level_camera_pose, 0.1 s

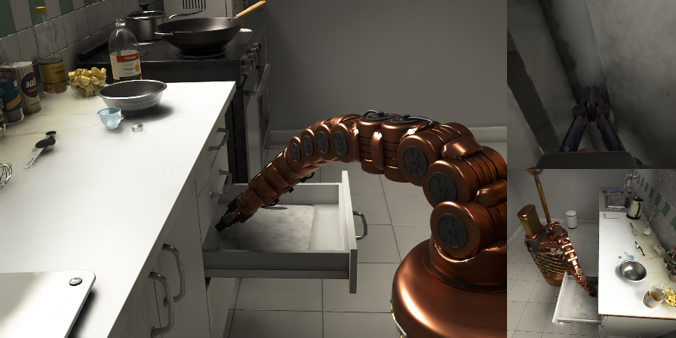R -142 841 1531, -64 70 33, 62 72 -32, 0. Camera 1336, -2 39 92, 100 5 0
R464710633436570533562572468000

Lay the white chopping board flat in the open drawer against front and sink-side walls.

R464713633436569533561572468000
